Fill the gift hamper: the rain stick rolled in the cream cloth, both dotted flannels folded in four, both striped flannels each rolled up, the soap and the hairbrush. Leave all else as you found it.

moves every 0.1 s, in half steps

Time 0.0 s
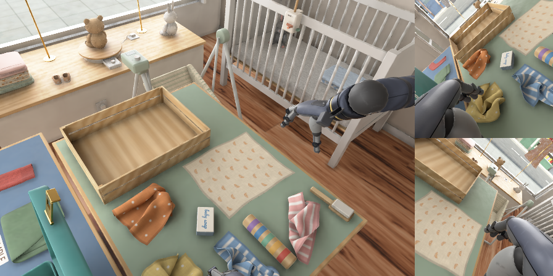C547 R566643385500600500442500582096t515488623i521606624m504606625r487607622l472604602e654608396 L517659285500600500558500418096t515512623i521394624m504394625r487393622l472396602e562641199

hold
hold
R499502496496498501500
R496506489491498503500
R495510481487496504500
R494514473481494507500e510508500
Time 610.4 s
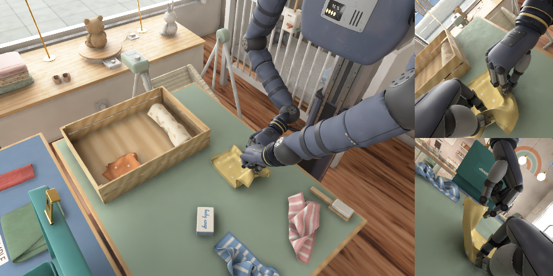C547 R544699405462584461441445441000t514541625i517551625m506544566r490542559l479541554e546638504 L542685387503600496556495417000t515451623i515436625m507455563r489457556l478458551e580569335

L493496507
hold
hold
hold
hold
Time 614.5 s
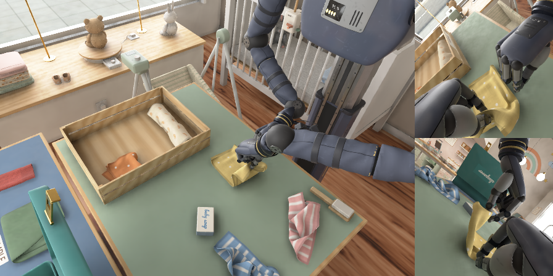C547 R550696409462584462441446440000t513541625i517551625m506544566r490542559l479541554e548637508 L539683390507599489556487418000t515451623i515437625m507455563r489457556l478458551e612611336

R534478506507500493500t502505498r500500501l500499501 L484500526487502492500
R535476500508500491500i501496499 L481498529485504491500
R533478497508500491500 L481498529483504491500
R523486496507500493500m500499501 L481500529481506491500
R511494498 L481504529480506489500
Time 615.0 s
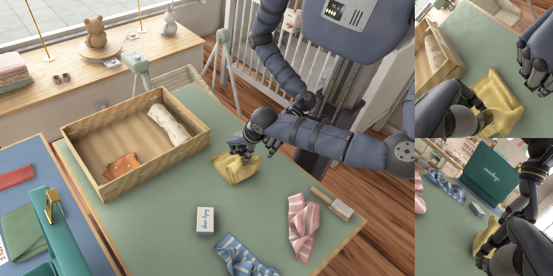C547 R559691410468589467437454437000t514541624i517552626m506544567r490542560l478540555e552637510 L534683397515596475551471419000t515452623i515437625m507455563r489457556l478458551e599611343

R502498498t502504498 L481506529478506488500
L481510529476506488500
R500500500i501496499 L483514528476506488500
Rt501504499 L483518528476506488500
L484520526476506488500
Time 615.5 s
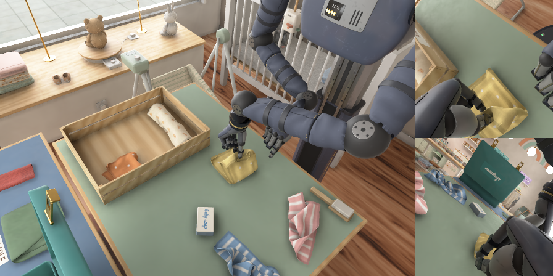C547 R559690409468589468437455437000t514540624i518551626m506543568r490542560l478540555e552637509 L530686404524586454542449425000t515452623i515437625m507455563r489457556l478458551e584611356

Ri500497499 L484522526476506488500e464514573
L486524522477504490500e477524575
L491524521481504491500e486522571
L491518515485504493500e489514557
L494514511490504496500e493510541
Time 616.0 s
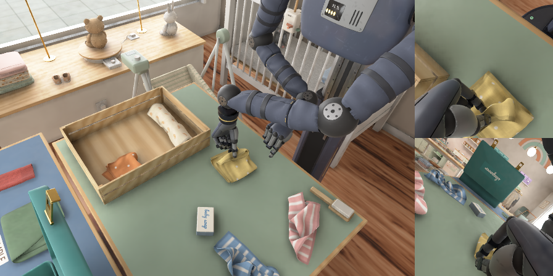C547 R559690409468589468437454437000t514540624i517550625m506543568r490542560l478540555e552637510 L526691408529574439534433434000t515452623i515437625m507455563r489457556l478458551e577615375

Rt501504498i501498499 L497508506494502499500
hold
Rt501503498i500499499
Rm500500501r500500501l500500501
Rt501505499
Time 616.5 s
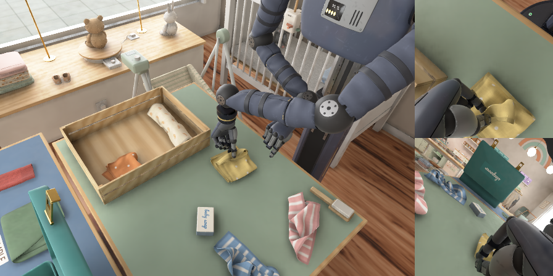C547 R559690409468589468437454437000t514538624i518549625m506543569r490541561l478540556e552637510 L526692409529571436533430437000t515452623i515437625m507455563r489457556l478458551e576615377

Ri500501500
Rl501500500 Li502514495
Rt501505498m500500499 Lt501497498i502508497m500500502r500501502l500500501
Rt501504498i500502500m500501500 L500498498t500517502i500495500m500501505r501502506l501502505
L501496496t500529501i500487501m500503508
Ri500501500 L503496496t499530500i499485501m499501508l501502506
L503496496t500519500m499500506r500500502
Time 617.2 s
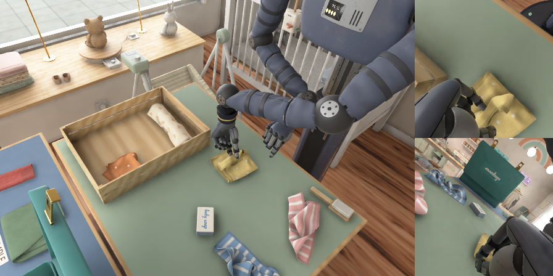C547 R559690409468589468437454437000t514538623i518549625m506544569r490541561l479540555e552637510 L526691409529571436533430437020t515476625i515426625m506457570r490459562l479460556e576615377

Rm500499499 Lt500508500m500499504r500500502
Rr500500499 L501496496t500502500r500500502l500500502
Lr500500502
L503496496r500500502
hold
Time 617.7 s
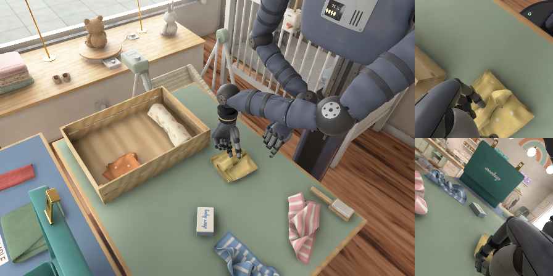C547 R559690409468589468437454437000t514538623i518549625m506543568r490541561l479540555e552637510 L527691408529571436533430437029t515484624i515422625m506456574r490460565l479461560e577615375

Ri501502500 L503496496
hold
Ri500502500 L501496496
Ri500502500 L501496496
Ri500502500
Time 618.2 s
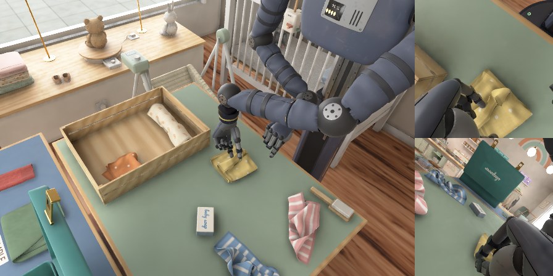C547 R559690409468589468437454437000t514538623i519549625m506543568r490541561l479540555e552637510 L527690407529571436533430436029t515484624i515422625m506456574r490460565l479461560e577615374

Ri500502500
Ri500502500
Ri500502500
Rt500503499 L500498500502500500500
Rt500496500i499509502m500500502r500500501l500500501 L500492500506500503500
Rt500482501i499525503m500500504r500499503l500500502 L500486498509498506500
Rt500473500i498531502m500500506r500498504l500499503 L502476498515496509500
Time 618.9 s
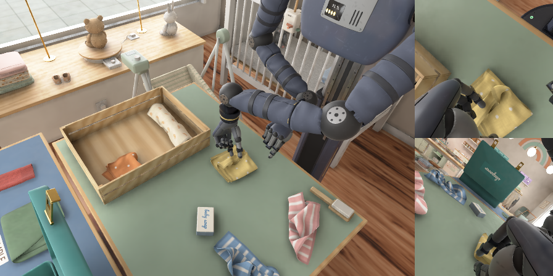C547 R559690409468589468437454437010t514528624i518562628m506543571r490541563l479540557e552637510 L527688407527575440535434433029t515484624i515422625m506456574r490460565l479461560e578615371

Ri498524500 L503468496520496511500
Rt501488499i498514497r500500502l500500502 L501460496526494512500
Rt501497500i499506498 L503458494528494513500
R500498500502500500500i499502499r500501501l500500501 L507454485528494515500
R498498498504502499500t500501501 L513454472528492515500
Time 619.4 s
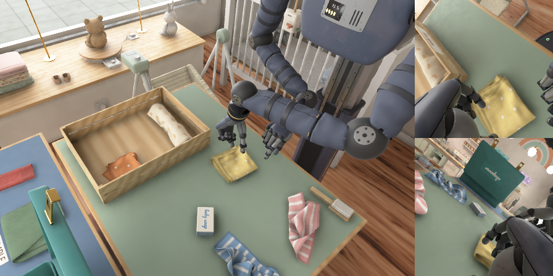C547 R559690409468589469437455436036t514511624i516581626m506543574r490540566l478539559e552637510 L528677405519590461546457422029t515484624i515422625m506456574r490460565l479461560e588615358

R499498496506504499500 L522452455528492513500
R497496495508504499500t501502500i500499500 L530452438528492513500
R495496493510504500500 L534458429528490513500
R493494493510506500500t500501500 L536470427528490513500
R489494492512506500500 L533486433526488514500
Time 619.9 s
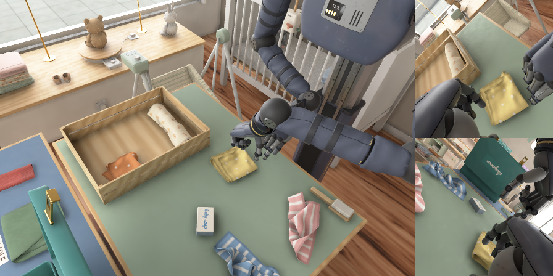C547 R557689408467592478434461436033t515513624i515580626m506543574r490541566l478539559e555638507 L535667390509599487557484419029t515484624i515422625m506456574r490460565l479461560e610614340

R487494492516506499500t500501500i500499499 L531496436524486516500
R482492489519508497500 L532504438521482518500
R478490486521510497500 L532506438519480517500
R472490483523510498500 L532508438519478517500e590486484
R470492483525510498500 L530508440519478517500
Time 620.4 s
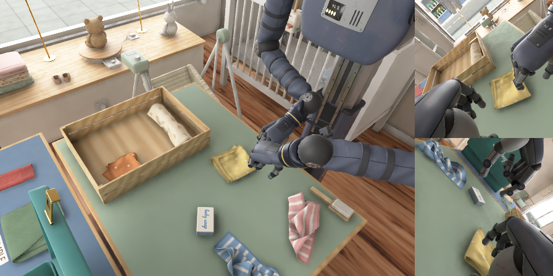C547 R552687405468595498428474435032t515514624i515579625m506543574r490541566l478539559e558640500 L543668374493600506571510430029t515484624i515422625m506456574r490460565l479461560e636612334

R466494482527512498500 L528510444517480517500
R465498480527512498500e504508442 L527512448515484517500
R463504476527512498500e499506435 L524516451516486515500
R460508473529512499500 L522518455514488514500
R460512473527512498500 L519520459510490514500
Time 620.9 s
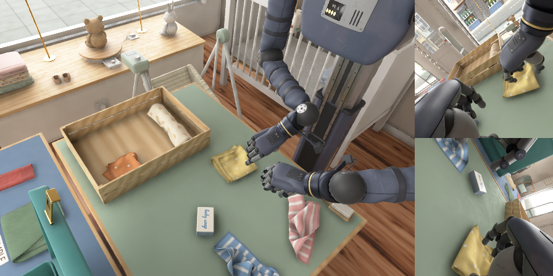C547 R543688401470593522422489439032t515514624i515579625m506543574r490541566l478539559e559642485 L549671362478596517577528442029t515484624i515422625m506456574r490460565l479461560e652610335

R461512475525512498500 L514518466508492513500
R469512481521510497500e489498443 L510516475507494509500
R478508484514506498500e483496457 L507510485505496507500
R487504492e487496478 L503506492
Re495498493
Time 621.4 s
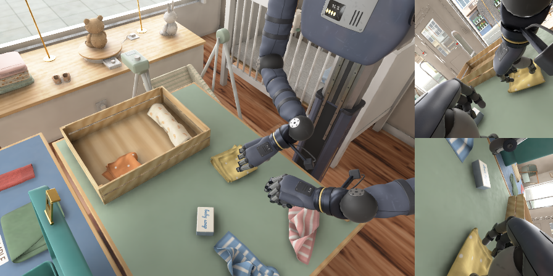C547 R536690397474588539417500444032t515514624i515579625m506543574r490541566l478539559e556641472 L551674356469593521577537448029t515484624i515422625m506456574r490460565l479461560e656612338

R500502502500500500500
hold
hold
hold
R495506505
R490514513
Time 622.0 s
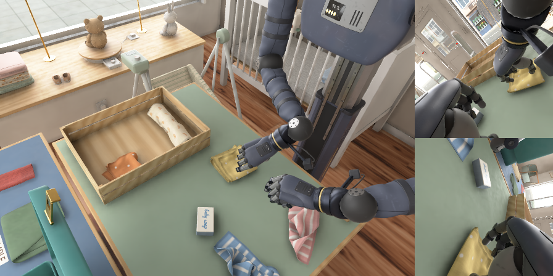C547 R535691397474588539417500444032t515514624i515579625m506543574r490541566l478539559e556641472 L551674356470593521577537447029t515484624i515422625m506456574r490460565l479461560e656612338

R483520519
R478524523
R477524527
R477520529
R477514527
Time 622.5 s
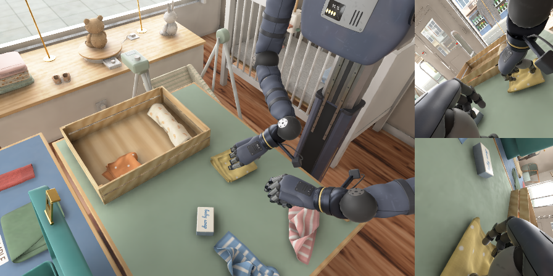C547 R529697404474588539417500444032t515514624i515579625m506543574r490541566l478539559e553641478 L551674356470593521577537447029t515484624i515422625m506456574r490460565l479461560e656612338

R479512527
R482508525
R482504523
R480502521
R480502523
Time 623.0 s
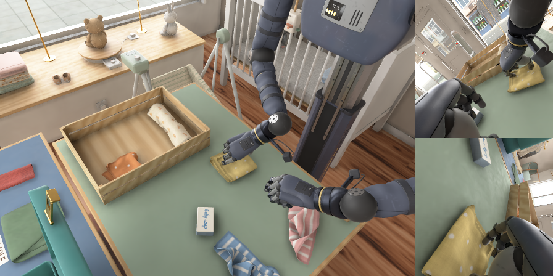C547 R524698410474588539417500444032t515514624i515579625m506543574r490541566l478539559e551641484 L551674356470593521577537447029t515484624i515422625m506456574r490460565l479461560e656612338

R480500523
R482500523e482498521
R484500522
R485500518
R488496514
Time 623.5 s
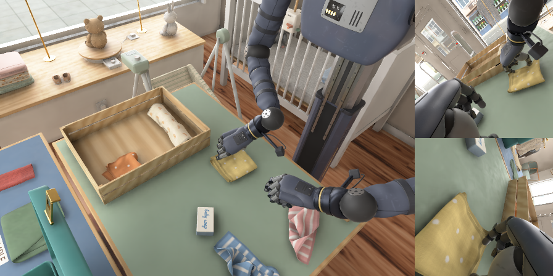C547 R520698415474588539417500444032t515514624i515579625m506543574r490541566l478539559e547641490 L551674356470593521577537447029t515484624i515422625m506456574r490460565l479461560e656612338

R490490511496500497500
R492474509489502494500
R495462507484502489500
R502460502480500487500
R509468497478500486500
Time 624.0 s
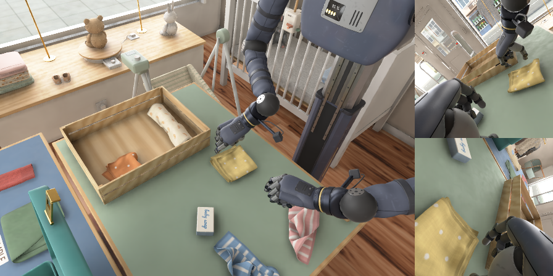C547 R519692417480594529417500444032t515514624i515579625m506543574r490541566l478539559e545639497 L551674356470593521577537447029t515484624i515422625m506456574r490460565l479461560e656612338

R516476490476502486500
R523480484474502484500
R528484478474502484500
R530488479474500484500e505496517
R528492480478500486500e502496512
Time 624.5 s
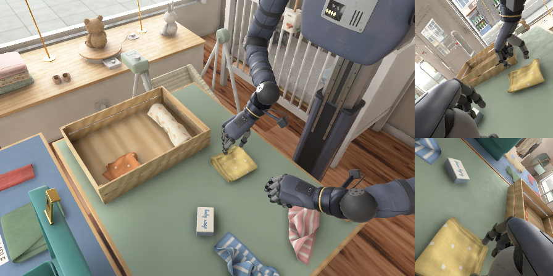C547 R526687411496600505416499445032t515514624i515579625m506543574r490541566l478539559e547638503 L551674356470593521577537447029t515484624i515422625m506456574r490460565l479461560e656612338

R521498485486500490500 L500500500
R511500492493500495500
hold
hold
hold
R502508500t500501500i500499500
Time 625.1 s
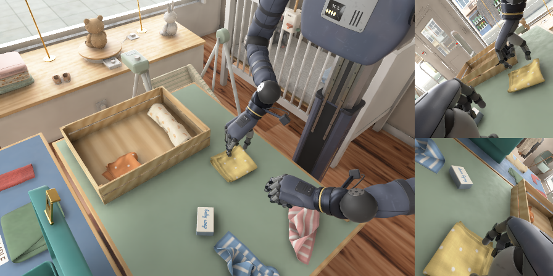C547 R529686409500600500416500445032t515514624i515579625m506543574r490541566l478539559e547638504 L551674356470593521577537447029t515484624i515422625m506456574r490460565l479461560e656612338

R502516498t500506500i500495500m500500498r500500498l501500499
R505520497t500501500i500499500m500501500r499500500l501500500
R505518495t500505500i500495500m500500499r500500499l500500499
R505518497t500499500i500501500m500500501r500500501l500500501
R505516497t500504500i500496500m500500499l500500499
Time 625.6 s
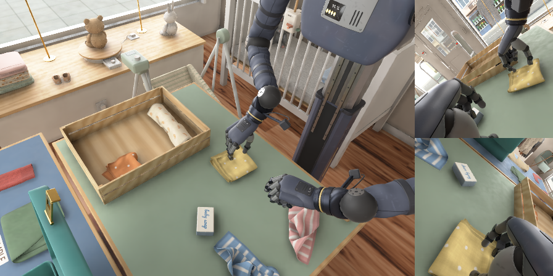C547 R530691408499600500416500445026t515518624i515575625m506544573r490540565l479539559e549638503 L551674356470593521577537447029t515484624i515422625m506456574r490460565l479461560e656612338

R502512498t500499500i500501500m500500501l500500501
hold
hold
hold
R500506500
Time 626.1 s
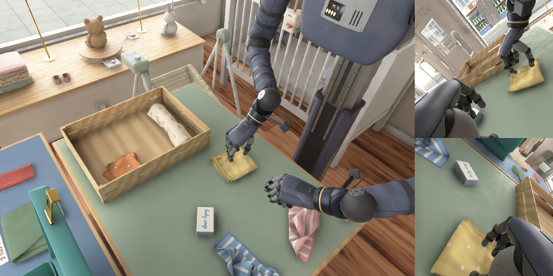C547 R530693408500600500416500445027t515518624i515576625m506544574r490540566l478539560e549639503 L551674356470593521577537447029t515484624i515422625m506456574r490460565l479461560e656612338

R500512500
R500516500
R500516500
R500516500
R500516500
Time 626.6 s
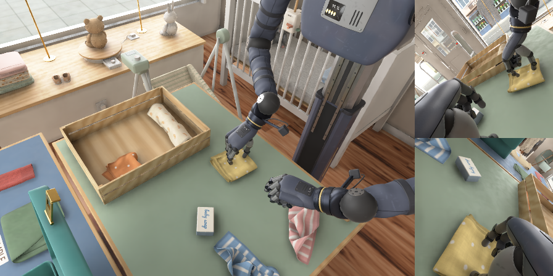C547 R530697408500600500416500445027t515518624i515576625m506544574r490540566l478539560e550639503 L551674356470593521577537447029t515484624i515422625m506456574r490460565l479461560e656612338

hold
hold
hold
R500502502
R500504502
R500506500
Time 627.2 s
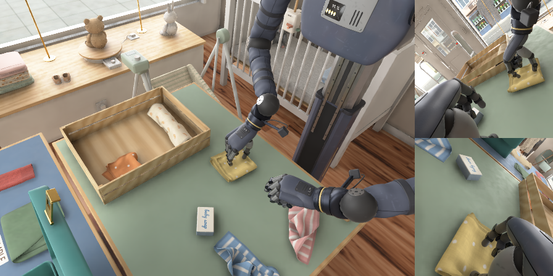C547 R530698408500600500416500445027t515518624i515576625m506544574r490540566l478539560e550639502 L551674356470593521577537447029t515484624i515422625m506456574r490460565l479461560e656612338

R500506500
hold
R500504500
R500506500
R500508500
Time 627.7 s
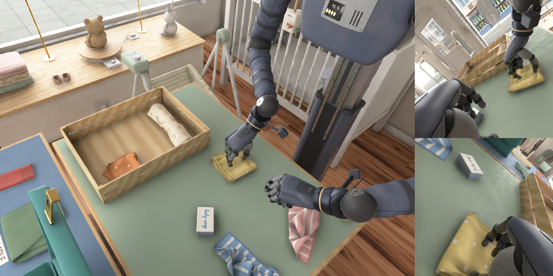C547 R530699408500600500416500445027t515518624i515576625m506544574r490540566l478539560e550639502 L551674356470593521577537447029t515484624i515422625m506456574r490460565l479461560e656612338

R500508500
hold
R500508502t500499501 L500500500
Ri499501501
Rt500498501
Rt501498500
hold
Rt501505500i500494500
Ri500493500
hold
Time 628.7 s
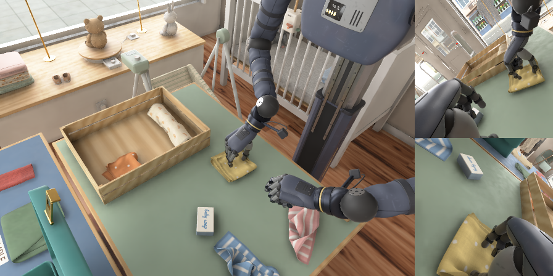C547 R530700408500600500417499445024t515519625i515573626m506544574r490540566l478539560e550639502 L551674356470593521577537447029t515484624i515422625m506456574r490460565l479461560e656612338

Rt500506500i500492500
Ri500492500
Rt500506499i501491499
Rt500506499i501490499
Rt500506500i501491499
